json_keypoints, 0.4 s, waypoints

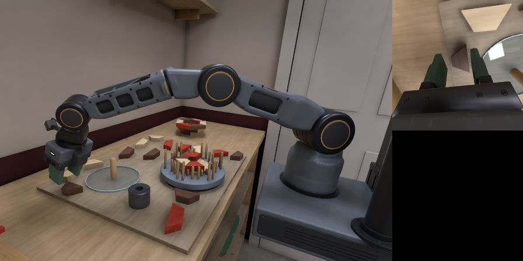R 670 308 70, 34 1 -94, 3 -100 0, 43. Base. Camera 149 664 373, 37 -88 -29, -91 -40 7
{"arm": {"points": [629.8, 306.9, 182.8, 669.3, 339.1, 69.8, 670.9, 276.4, 69.9]}, "base": [0.0, 0.0, 0.000]}

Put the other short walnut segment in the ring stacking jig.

{"arm": {"points": [628.9, 305.5, 154.3, 669.0, 338.1, 41.5, 670.3, 275.3, 41.3]}, "base": [0.0, 0.0, -0.001]}
